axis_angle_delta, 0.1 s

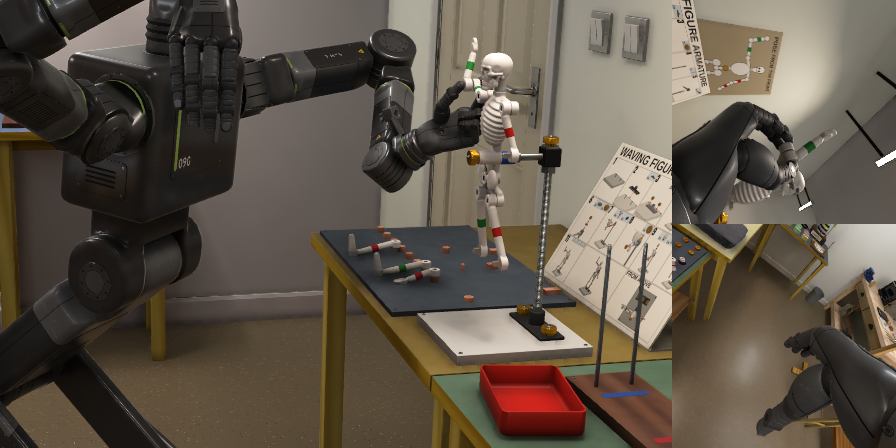R 407 -457 428, 0 0 -100, 50 -86 0, 96, tips 15 -12 123, 21 106 124, 4 106 125, -13 107 122, -28 104 102. L 478 227 388, 39 -52 76, -80 -60 0, 21, tips 15 -30 124, 23 -65 126, 6 -65 125, -10 -43 56, -22 -42 51. Base. Camera 1025 -1500 617, -40 88 -25, 91 42 3

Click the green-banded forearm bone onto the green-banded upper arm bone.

right position: 0.0 0.0 0.0; rotation: -0.44 -0.90 -0.01 0.1
left position: -0.1 0.0 0.0; rotation: 0.80 0.60 0.00 5.8; gripper: 0.6; thumb: 0.1 -1.2 -0.3; index: -0.1 0.8 -0.2; middle: -0.1 0.6 -0.2; ring: 0.0 0.0 0.0; little: 0.0 0.0 0.0
